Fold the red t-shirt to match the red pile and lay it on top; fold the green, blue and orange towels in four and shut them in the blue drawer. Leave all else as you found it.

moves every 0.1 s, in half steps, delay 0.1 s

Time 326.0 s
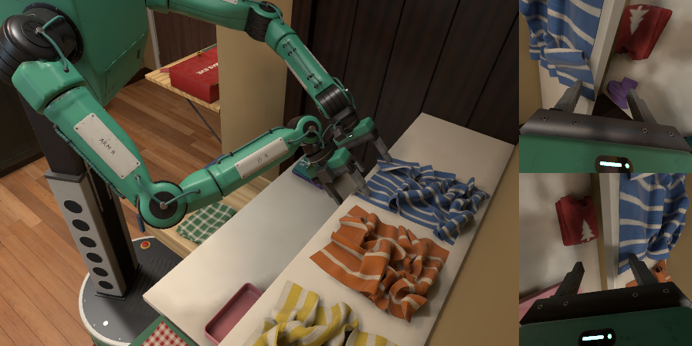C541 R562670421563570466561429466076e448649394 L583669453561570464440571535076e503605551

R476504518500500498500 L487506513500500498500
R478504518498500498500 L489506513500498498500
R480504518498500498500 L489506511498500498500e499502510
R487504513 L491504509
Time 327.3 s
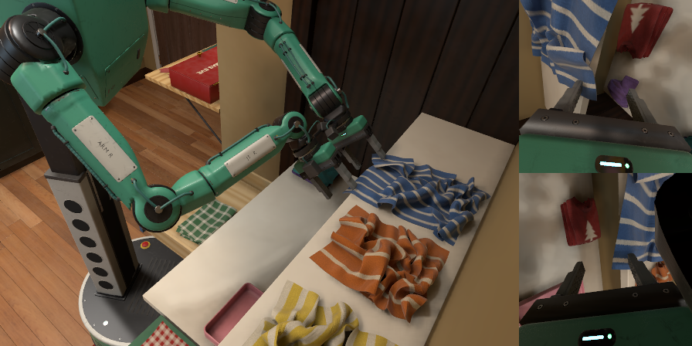C541 R557670426567564463556423469060e444652394 L582669455565565462443576533062e503606556

R511492493490500479488 L506500499497500494487
R511490493490500479500 L508496497497500494500
R511490493490500481488 L506500499497500494488
R509490495490500481500 L506496497495500493500
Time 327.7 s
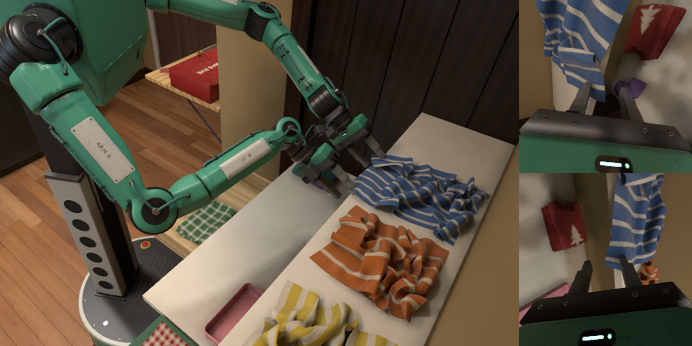C541 R559669424576550459544413476036e442654393 L584667454569560459449580530037e502608556

R507490495490500481490 L506500499497500494489
R506490497493500487500 L506496499498500496500
R504490496498500496491 L504500498500500500490
R504488498 L504496498
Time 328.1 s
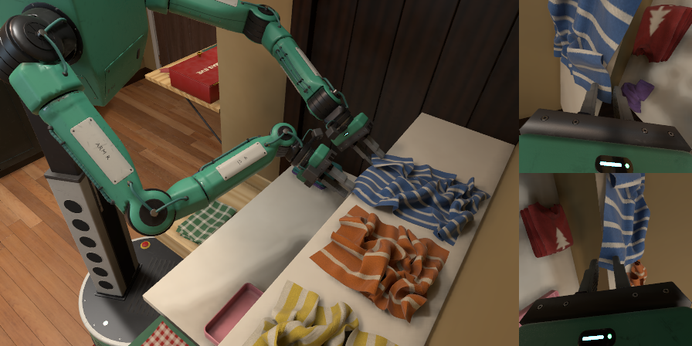C541 R560667424581539456534408482015e441654393 L585665454572555457453584528017e502609556

R502488498500500500485 L500498500502500502492
R500488500 L500494500502500502492
R498488500 L498500502
L498500502
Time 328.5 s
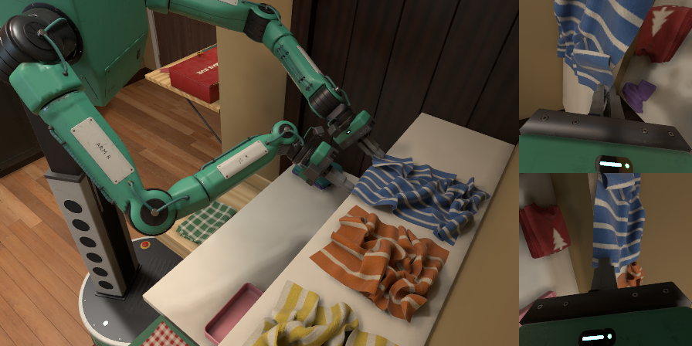C541 R561664423581539456534408481000e442654393 L586663453572556458452583528006e502608556

R498496502 L498500502500500500495
hold
hold
hold
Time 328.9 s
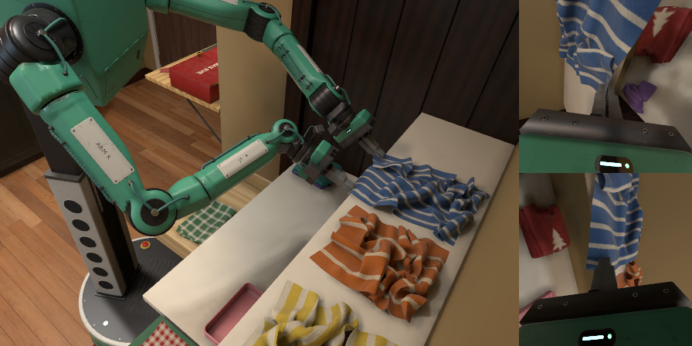C541 R561664423581539456534408481000e442653393 L586662453572555457453584527002e502608556

R489494509502500504520
R478490518503500506540
R476494522505500509540
R482504518507500513540
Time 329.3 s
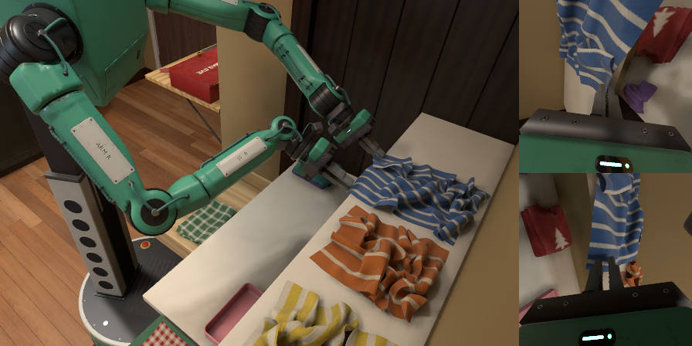C541 R558663426580542457537409480032e442654393 L586662453572555457453584527002e502608556

R493512509507500513530
R506518499505500511515
R517520488505500511500
R524516482505500509500
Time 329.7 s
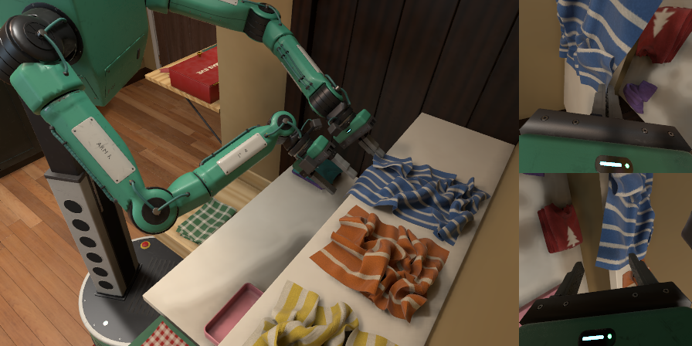C541 R558666427576551459545414476076e443653395 L586662453572555457453584527002e502608556

R526510478
R528504479
R524500480
R517496486
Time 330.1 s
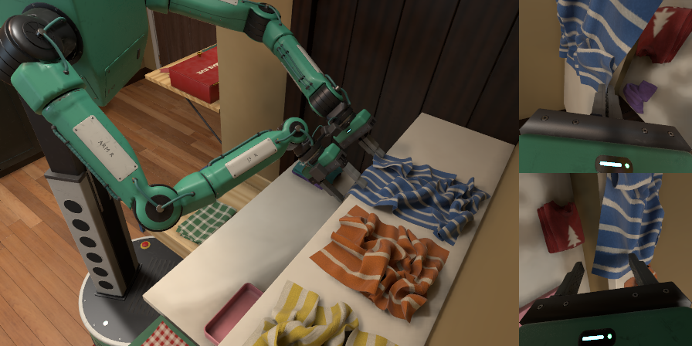C541 R565668422574554460547416474076e446651395 L586662453572555457453584527002e502608556

R507488495
R496482504500500500488
R485480509
R481480514500500500483
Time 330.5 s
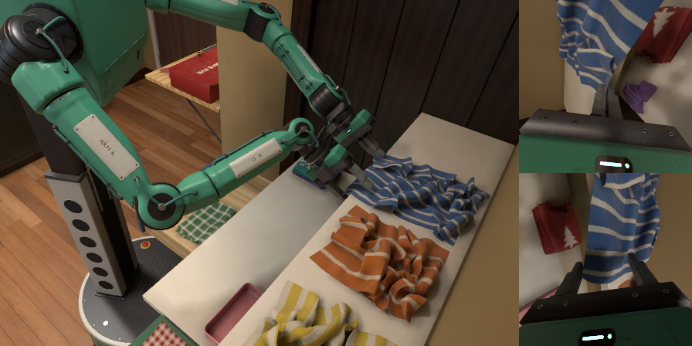C541 R565666421574554460547416474064e446651394 L586662453572555457453584527002e502608556

R479482514e500498496
R479482514498500498486
R483482510496500496500
R487484505496500496488
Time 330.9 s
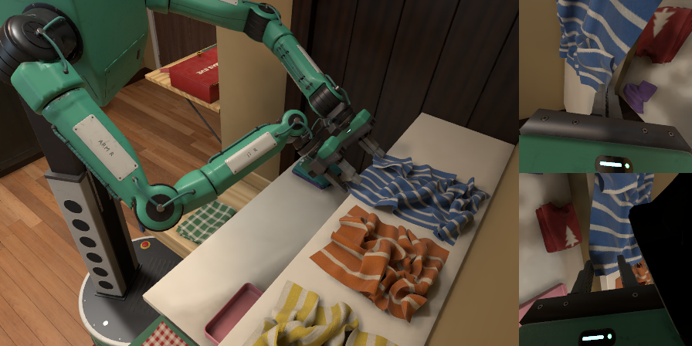C541 R561662424575553460547415475036e446651393 L586662453572555457453584527002e502608556

R492488503498500496500
R494494503498500496492
R496500504
R496502502
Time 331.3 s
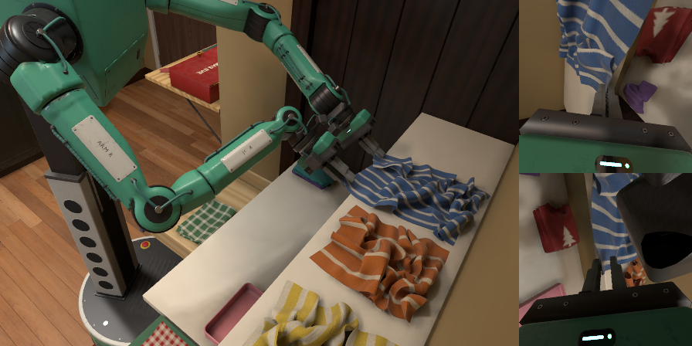C541 R559660425576550459544413476016e445652393 L586662453572555457453584527002e502608556

R496502502
hold
hold
hold
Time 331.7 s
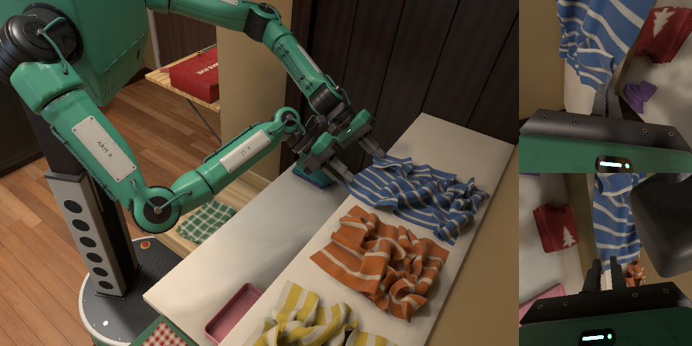C541 R559661425576550459544413476016e444652393 L586662453572555457453584527002e502608556

R497504494503500506520
R497510488507500513534
R503514484509500515500
R507518487508500517504
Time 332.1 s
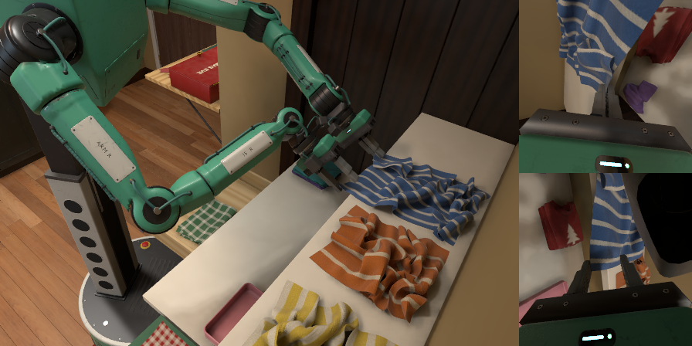C541 R559663423572557461550418473050e445651392 L586662453572555457453584527002e502608556

R509520493507500513500
R507520495505500509500
R502518496
R500514498
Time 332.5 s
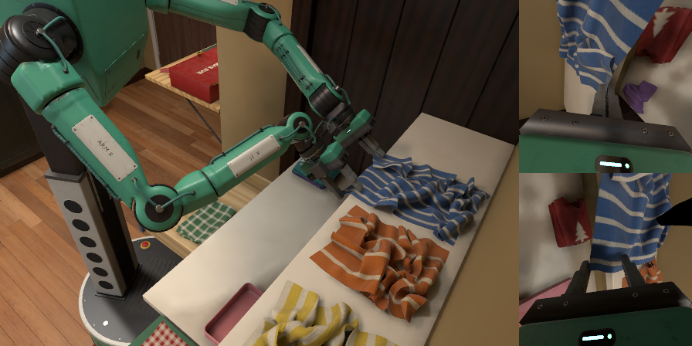C541 R561667421568564464556423469052e446650393 L586662453572555457453584527002e502608556

R498508502
R496502504
R491502505
R489502507
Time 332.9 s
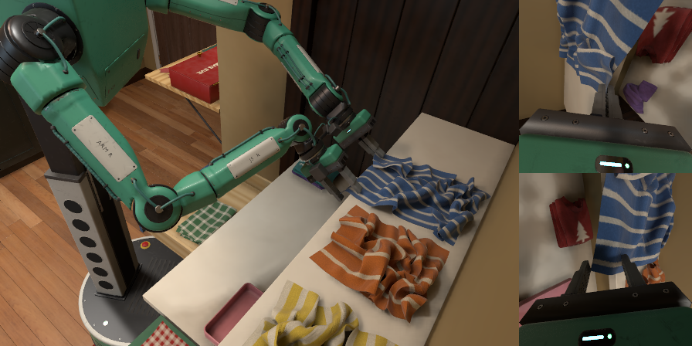C541 R560668422568563463556423470053e445651393 L586662453572555457453584527002e502608556

R489502509
R489502507
hold
R496502502500500502497
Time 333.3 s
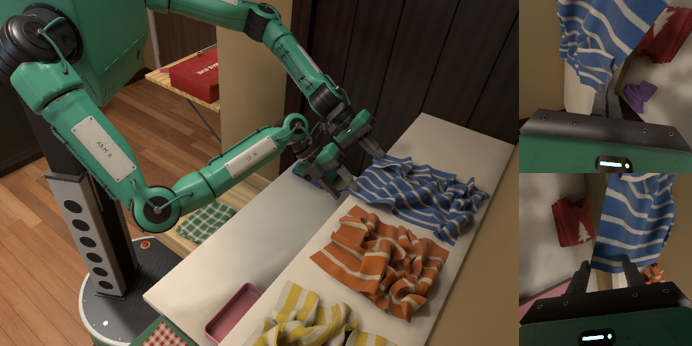C541 R559668423568563463556423470053e445652393 L586662453572555457453584527002e502608556

R498502502500500502509
hold
hold
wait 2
R497488506498500496504
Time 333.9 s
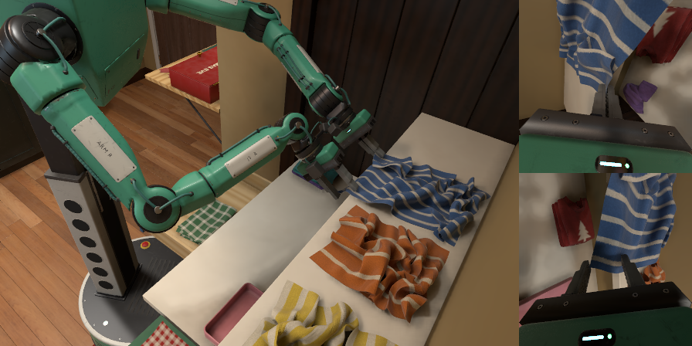C541 R558668423568563463556423470052e445652394 L586662453572555457453584527002e502608556

R497476512497500492490
R497470510495500487500
R493472507493500487483
R494476501493500489500
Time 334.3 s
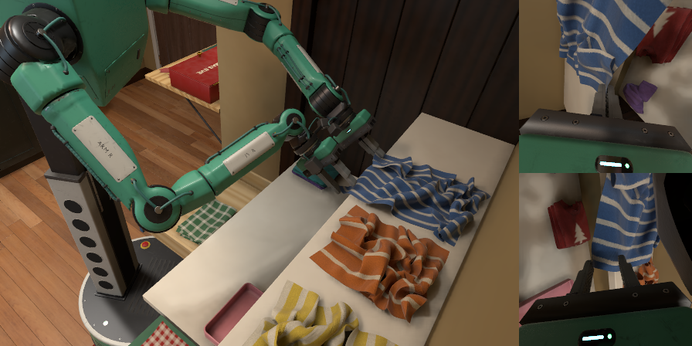C541 R558664425572558462550418472032e444652393 L586662453572555457453584527002e502608556

R498480500495500491491
R500484498497502492500
R498488498497500492500
R498494500496500496500
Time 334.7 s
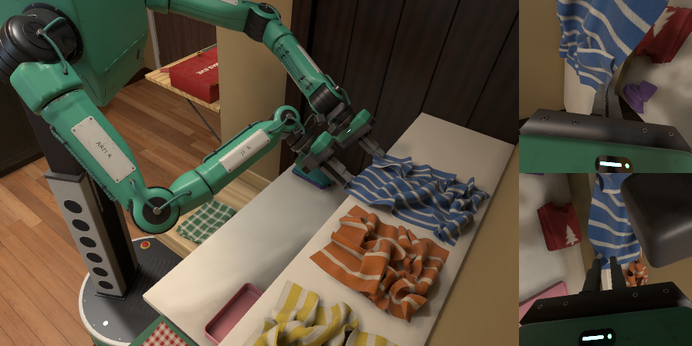C541 R558660425576551459545414475016e444652392 L586662453572555457453584527002e502608556

hold
hold
R498500502500500500497
hold
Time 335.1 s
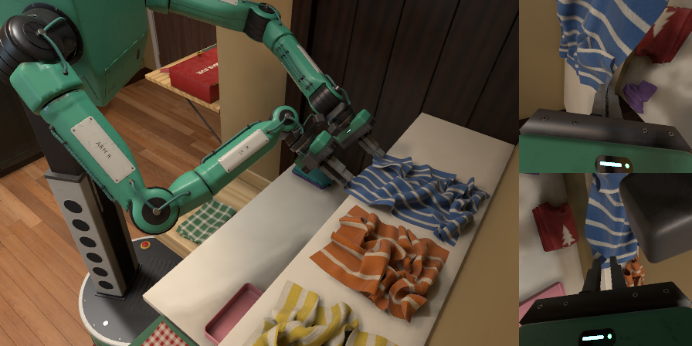C541 R558659425576550459544413476016e444652393 L586662453572555457453584527002e502608556

hold
hold
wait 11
R489506509502500502521
R480516518502500504540
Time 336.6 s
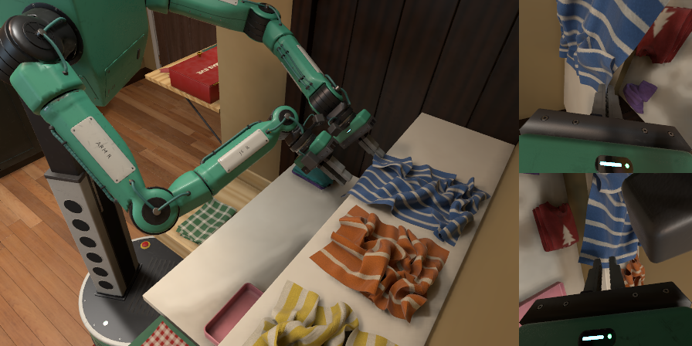C541 R557660426576551459544414476017e443653393 L586662453572555457453584527002e502608556

R482524516502500504540
R491530509502500502540
R504532500502500504523
R517528490502500504506
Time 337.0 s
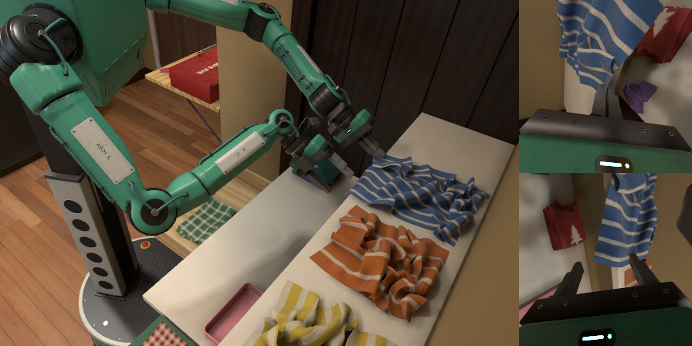C541 R555667428574553460547415475080e442655394 L586662453572555457453584527002e502608556

R530518479502500502500
R537508471
R539500467
R535496471500500500496e521478494
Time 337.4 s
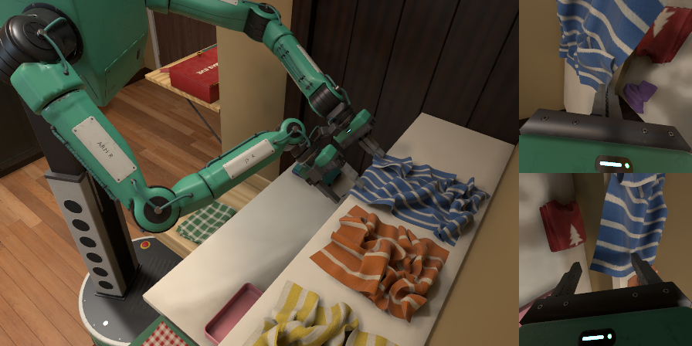C541 R563669422574554460548416474084e445652394 L586662453572555457453584527002e502608556

R520488484
R500480498500500500488
R485478509
R476478516500500498484
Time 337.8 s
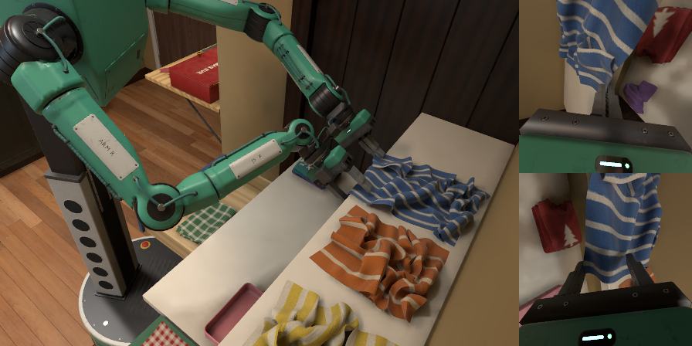C541 R564666420574554460548416474068e446650393 L586662453572555457453584527002e502608556

R476478516
R479478514498500498485
R483480510496500496500
R485484509496500496487
